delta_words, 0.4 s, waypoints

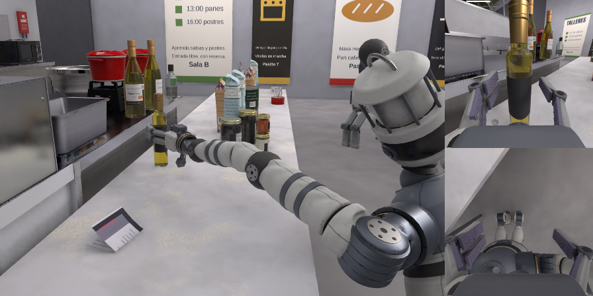R 376 264 966, 1 100 -3, 80 1 60, 120. L -199 295 1230, -59 -6 81, 81 1 59, 78. Camera 420, 0 28 96, 100 0 0

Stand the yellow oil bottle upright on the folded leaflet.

R right 0 tipaway 0 L left 3 down 2 away 3 tipaway 0
